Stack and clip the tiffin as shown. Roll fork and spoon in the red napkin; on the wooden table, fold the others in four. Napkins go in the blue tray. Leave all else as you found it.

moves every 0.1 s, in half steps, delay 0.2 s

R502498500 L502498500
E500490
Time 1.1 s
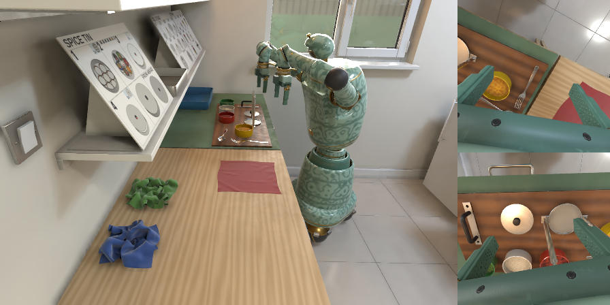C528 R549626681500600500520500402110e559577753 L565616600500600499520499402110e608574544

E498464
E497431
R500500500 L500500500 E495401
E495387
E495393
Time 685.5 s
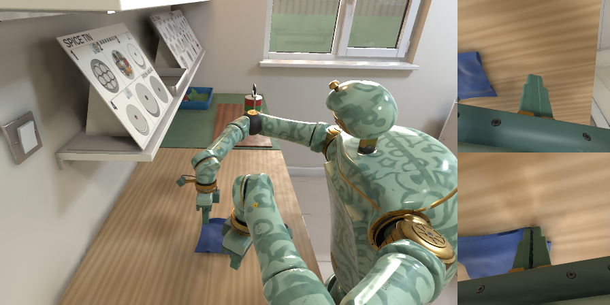C528 R484673441499600494504506600002e523606504 L507643370486599502458496409000e535595299

hold
L502498498
hold
hold
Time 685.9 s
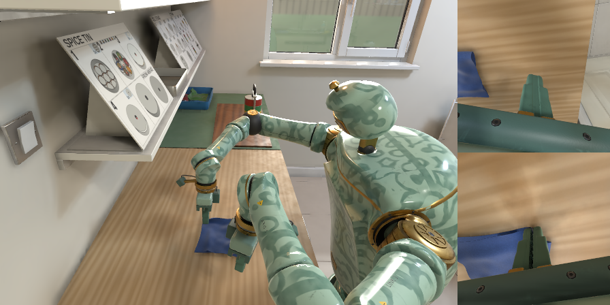C528 R484673441499600494504506600002e523606504 L509643368487599500463495407000e535594299

R502500502
R502500502502500500510
R502500502502500498504
R502496502502500498504
R502492500
R502488500500500500505
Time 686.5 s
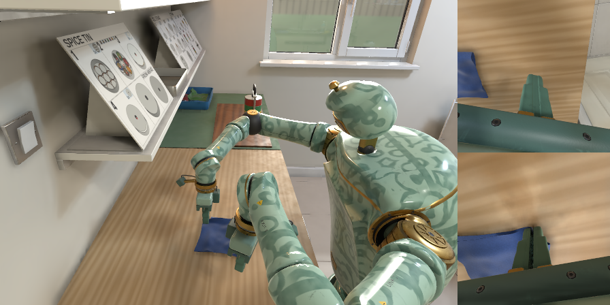C528 R484673441500600495504505600008e523606504 L509643368487599500463495407000e535594299

R502482500
R502478500500500500505
R504472500
R508466500500500500509
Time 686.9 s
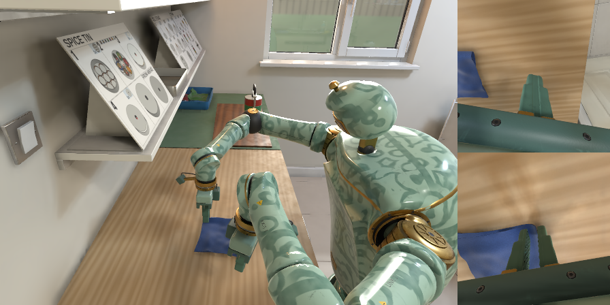C528 R484669441500600495504505600018e523604504 L509643368487599500463495407000e535594299

R518464497
R528466495498500500509
R532470495
R532476497498500500504
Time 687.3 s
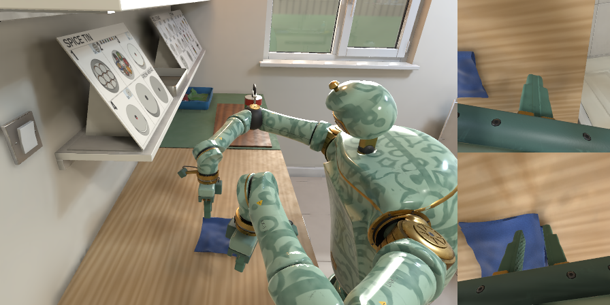C528 R487663441500600495504505600036e524600506 L509643368487599500463495407000e535594299

R526482497
R518488499
R510494500
hold
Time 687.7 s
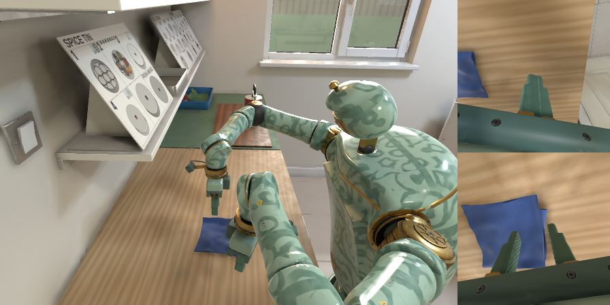C528 R493659440500600494504506600040e525598508 L509643368487599500463495407000e535594299

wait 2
R504504502500502500500
R508508504498504500503
R514512505498508500500
R518516505496512498500
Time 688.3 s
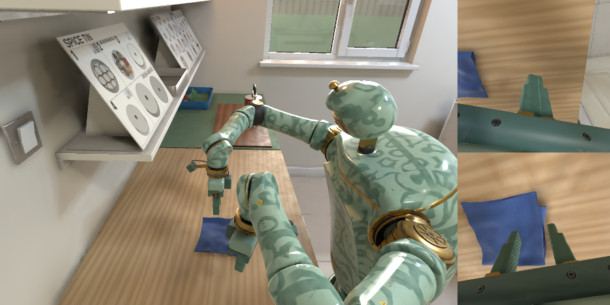C528 R493660441500600493505507600043e526599509 L509643368487599500463495407000e535594299

R520522505496514498500
R520528507496514498500
R516528505498510500500
R510526504498506500500
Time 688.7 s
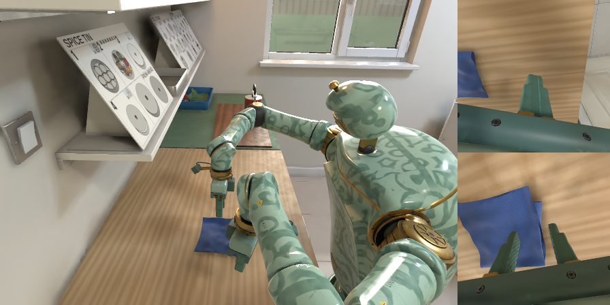C528 R497664442500600491514509599043e527603512 L509643368487599500463495407000e535594299

R506522502
R504520502
R502514500
R502508500
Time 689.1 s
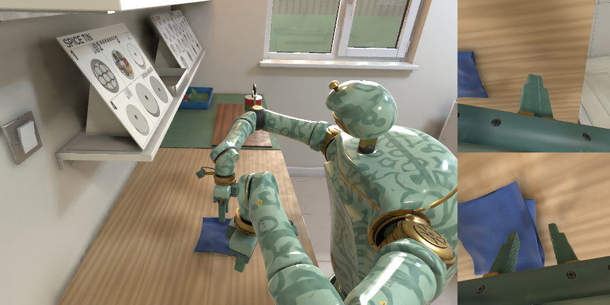C528 R499669442500599490517510598043e528606514 L509643368487599500463495407000e535594299

R502504500
hold
hold
hold
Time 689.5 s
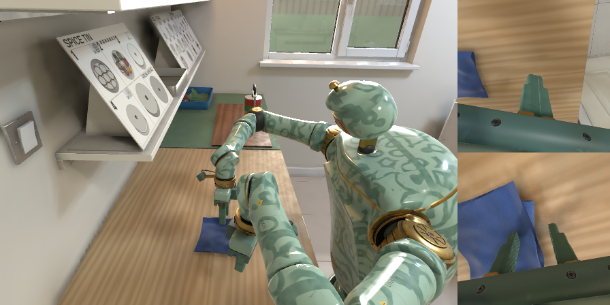C528 R499671442500599490517510598043e528607514 L509643368487599500463495407000e535594299

R500502500
R500508500
R502510500
R502508500
R500504500
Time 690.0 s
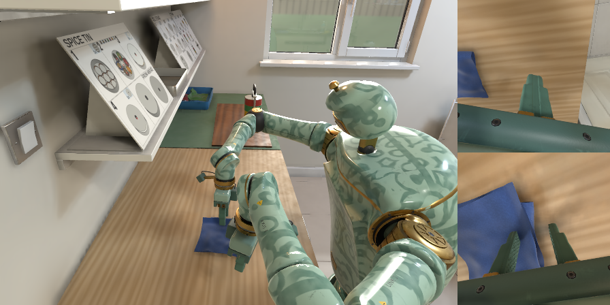C528 R499673442500599490517510598043e527608514 L509643368487599500463495407000e535594299

R500502500
R500502500
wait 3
R500502498500500500497
hold
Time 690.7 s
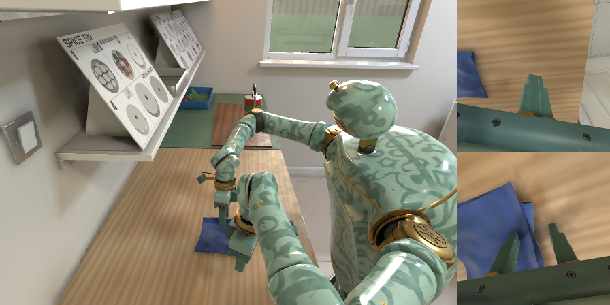C528 R499673442500600490517510598043e527608514 L509643368487599500463495407000e535594299

R500502496500500500495
R500502494
R500502494500500500496
R500502494
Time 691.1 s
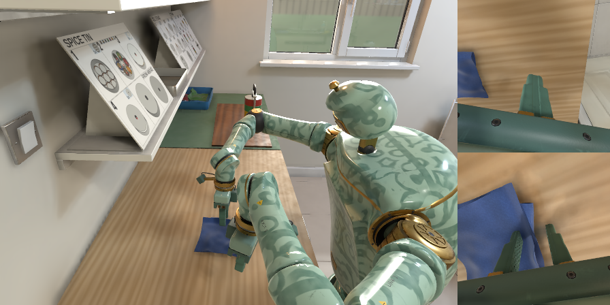C528 R499673442500600491518509598036e527608513 L509643368487599500463495407000e535594299

R500500494498500500495
R500500494
R500502494498498500496
R500502494
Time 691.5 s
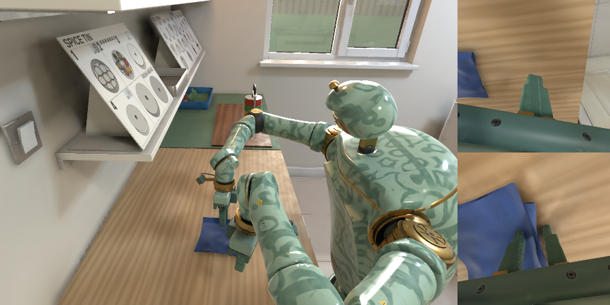C528 R499673441500600491518509598027e527608512 L509643368487599500463495407000e535594299

R500500494500500502495
R500500494
R500500494500500500496
R500502494
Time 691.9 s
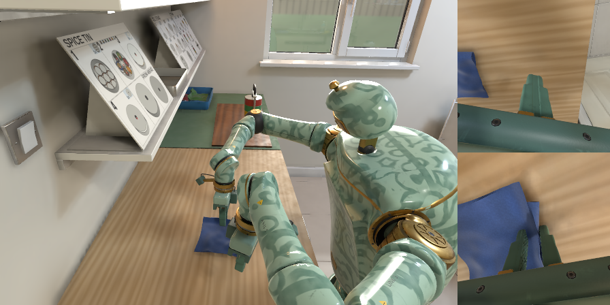C528 R498673440500600491517509598019e526608511 L509643368487599500463495407000e535594299

R500502496498500500496
R500500496
R500502496500500500497
R500502496
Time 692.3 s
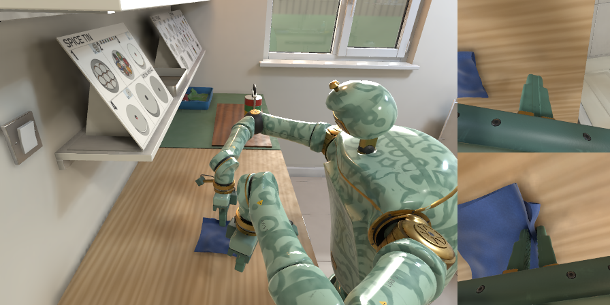C528 R498673439500600490517510598011e526608511 L509643368487599500463495407000e535594299

R500502496500500500495
R500502494
hold
hold
